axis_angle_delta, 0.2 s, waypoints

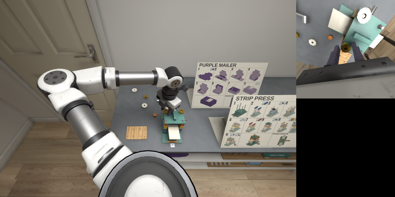R 597 -93 152, -1 0 -100, -78 -63 1, 35. Base. Head 0 50. Camera 247 0 670, 64 0 -77, 0 -100 0

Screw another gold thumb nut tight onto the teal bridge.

position: 0.0 0.0 0.0; rotation: 0.02 0.00 1.00 27.5
base: 0.0 0.0 0.0
